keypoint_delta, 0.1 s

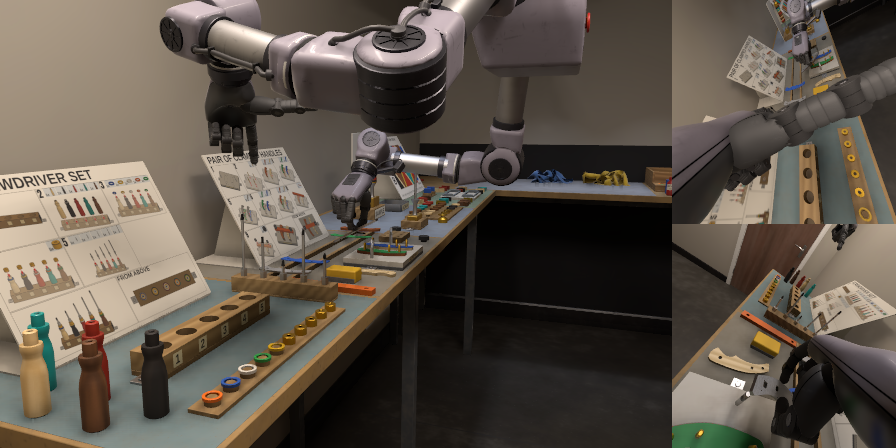R 45 260 1360, 0 100 0, -58 0 -82, 9, tips 14 28 109, 22 60 110, 5 45 65, -12 42 58, -28 40 53. L -141 73 903, 3 99 -17, 14 -17 -98, 76, tips 122 -1 32, 30 -143 97, 5 -40 64, -11 -38 59, -27 -36 55. Base. Camera 1196, 0 18 98, 100 0 0

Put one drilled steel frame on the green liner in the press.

R546503518495500491505500507t503516493i499486492m500500499r500500500l500500500 L500500500500500500500500500t500500500i500500500m500500501r500501500l500501501
